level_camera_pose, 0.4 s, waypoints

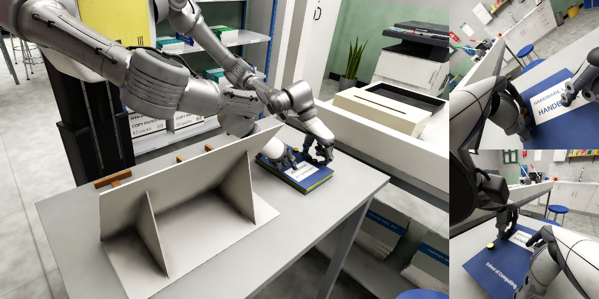R 198 528 757, 30 85 44, 81 2 -59, 76, tips 8 -13 132, 16 111 134, 7 47 81, -11 43 72. L 325 536 766, 3 100 -2, -74 3 67, 12, tips 17 -31 122, 18 -71 124, 7 -46 80, -11 -44 71. Base. Camera 565, 2 55 84, 100 -4 0
R550632439530585544581502441076t500500500i500500500m500500500r500500500 L581634441503600498426503567012t500500500i500500500m500500500r500500500 B500500500

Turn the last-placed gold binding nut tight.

R549635439528585544581503441061t501507502i497486503 L582634441502600498426503567005t501496501i501505500r500500499
